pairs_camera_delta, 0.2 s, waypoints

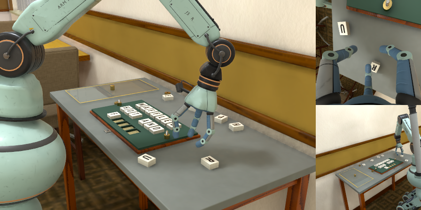R 89 89 1011, -30 92 25, 92 21 34, 60, tips 0 -39 147, 33 19 147, -33 19 146. Base. Camera 498, 0 -94 -34

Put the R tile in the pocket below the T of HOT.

position x=+34 y=+24 z=-31 rotation rx=-0.3 ry=-9.8 rz=-4.1 thumb thumb_x=+0 thumb_y=+0 thumb_z=+0 index index_x=+0 index_y=+0 index_z=+0 middle middle_x=-1 middle_y=+0 middle_z=+0 | base forward=+0 left=+0 turn_left=+0.0
